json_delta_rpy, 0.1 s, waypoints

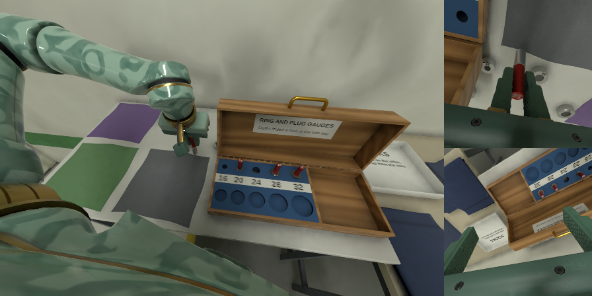R 295 -199 500, 12 1 -99, 0 100 1, 110. L 384 224 140, 24 8 -97, -28 96 1, 14. Base. Head 23 52. Camera 146 29 479, 57 24 -78, 39 -92 0

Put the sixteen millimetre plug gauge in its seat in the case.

{"right": {"position": {"x": 0.4, "y": 0.3, "z": -0.7}, "rotation": {"roll": 0.0, "pitch": 0.3, "yaw": 0.0}}, "left": {"position": {"x": 7.9, "y": -89.5, "z": -12.4}, "rotation": {"roll": -0.4, "pitch": 0.0, "yaw": -0.4}, "grip": 0.00}, "base": {"forward": 0.3, "left": 0.1, "turn_left": 0.0}, "head": {"pan": -0.1, "tilt": 0.1}}
